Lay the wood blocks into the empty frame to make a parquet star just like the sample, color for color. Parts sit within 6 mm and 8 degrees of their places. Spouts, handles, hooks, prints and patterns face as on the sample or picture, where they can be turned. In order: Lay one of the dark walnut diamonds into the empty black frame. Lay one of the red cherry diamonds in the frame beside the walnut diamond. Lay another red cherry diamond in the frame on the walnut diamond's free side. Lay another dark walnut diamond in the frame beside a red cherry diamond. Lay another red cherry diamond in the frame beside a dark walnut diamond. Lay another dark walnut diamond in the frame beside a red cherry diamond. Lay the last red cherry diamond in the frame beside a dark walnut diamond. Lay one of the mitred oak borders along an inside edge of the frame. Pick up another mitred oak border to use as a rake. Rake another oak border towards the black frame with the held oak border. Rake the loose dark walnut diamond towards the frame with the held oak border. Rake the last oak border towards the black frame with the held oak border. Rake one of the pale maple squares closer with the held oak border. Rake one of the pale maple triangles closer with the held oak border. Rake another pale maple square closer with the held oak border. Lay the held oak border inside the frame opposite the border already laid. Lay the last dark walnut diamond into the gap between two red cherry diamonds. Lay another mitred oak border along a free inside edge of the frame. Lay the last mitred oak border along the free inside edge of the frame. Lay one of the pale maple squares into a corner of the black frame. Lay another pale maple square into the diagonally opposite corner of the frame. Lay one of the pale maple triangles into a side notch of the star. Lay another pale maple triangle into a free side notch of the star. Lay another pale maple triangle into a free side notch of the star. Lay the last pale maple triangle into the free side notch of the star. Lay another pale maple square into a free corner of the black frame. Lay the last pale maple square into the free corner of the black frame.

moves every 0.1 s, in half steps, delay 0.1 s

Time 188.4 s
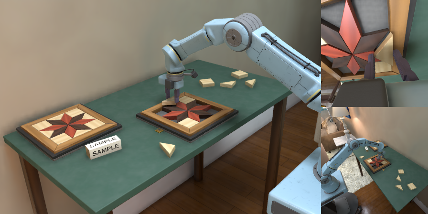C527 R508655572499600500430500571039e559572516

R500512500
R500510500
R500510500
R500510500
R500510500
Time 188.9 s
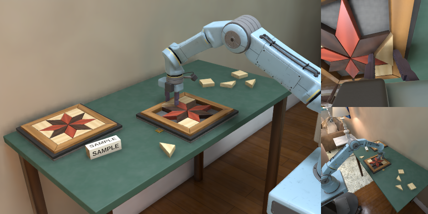C527 R508658572500600500430500571039e558574517

R500506500
hold
R500500500
hold
R500500500501500498510
R500500500501500498505
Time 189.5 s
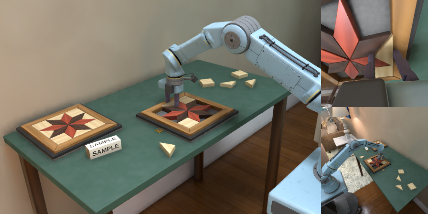C527 R508659572500600500430500571039e558574517

R500500500500500500500
hold
hold
R506494505
R518488512500504500500
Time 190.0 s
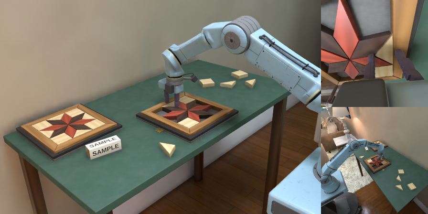C527 R508658573500600500430500571044e558574517

R537486527500508500500
R553486540500510500500e523488516
R570492556500514500500e530490524
R583498567500518500508e536496535
R587500573500518500500e541502541
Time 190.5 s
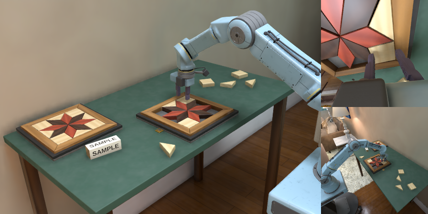C527 R522656583500600501437500578044e563572521

R587500573500518500500e541506541
R587500573500518500500e541510541
R589502572500518500500
R587500573500518500500
R587500573500518500500
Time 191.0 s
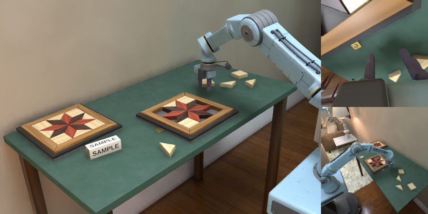C527 R549656605500600500453500588052e577575535

R587500573500518500500
R589500572500518500500
R579502564500518500500
R566502556500514500500
R547504540500510500500
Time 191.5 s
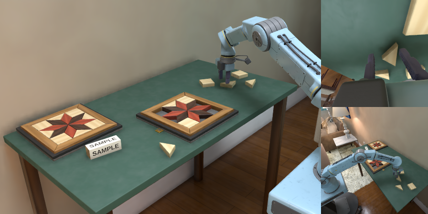C527 R571656623500600500468500595052e590585546

R530508524500506500500
R514506511
hold
hold
hold
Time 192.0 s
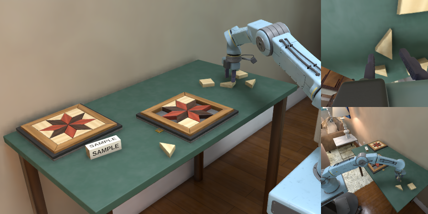C527 R575657626500600500470500595052e592588549

R500504500
R500510500
R500518500
R498524499
R500520500
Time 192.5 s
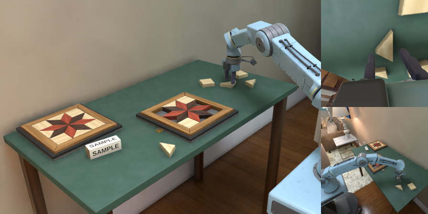C527 R575660626500600500470500595052e592589549

R500514500500500500480
hold
hold
hold
R500500500
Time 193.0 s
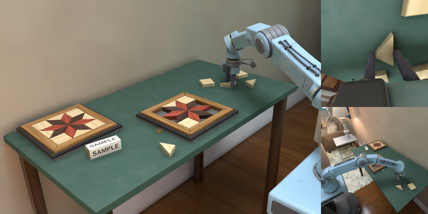C527 R575662626500600500470500595039e592590550

hold
R500500500500500500490
R500492497500502500500
R497482495
R485466483500510500500
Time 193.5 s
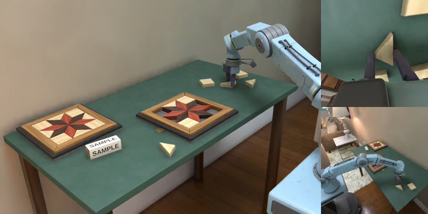C527 R575661626500600500471500596039e592589549

R472456467500520500500
R453460444501532498500e455438451
R437476426500542500500e442438438
R427490413500548500500
R426496407498552499500
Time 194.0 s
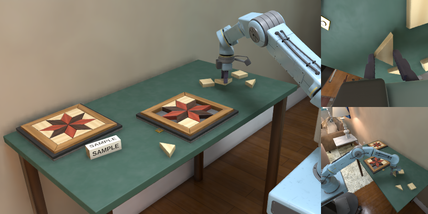C527 R563653612499600501499499600039e583576539

R422500406498552499500
R422500406500554500500
R422498406500554500500
R425500409500552500500e442482425
R431502416498548499500e446490430
